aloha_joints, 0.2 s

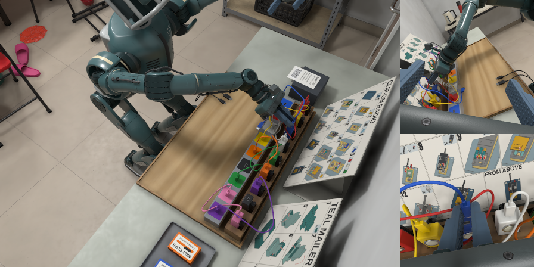R joints 122 8 -124 78 -119 51 90, 684 -33 136, 88 -1 -47, -1 -100 1, 12. L joints 110 58 -86 61 -11 96 -105, 477 287 305, -7 -98 -19, -77 18 -61, 110. Torso joints 205. Base. Camera 774 -768 1081, -29 47 -84, 85 52 0
[1.925, 1.020, -1.495, 1.061, -0.187, 1.679, -1.835, 1.00, 2.126, 0.140, -2.170, 1.365, -2.074, 0.896, 1.576, 0.11, 0.205, 0.000, 0.000, 0.000]

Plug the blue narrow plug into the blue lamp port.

[1.925, 1.020, -1.495, 1.062, -0.187, 1.678, -1.835, 1.00, 2.132, 0.146, -2.167, 1.366, -2.067, 0.895, 1.565, 0.00, 0.205, 0.000, 0.000, 0.000]
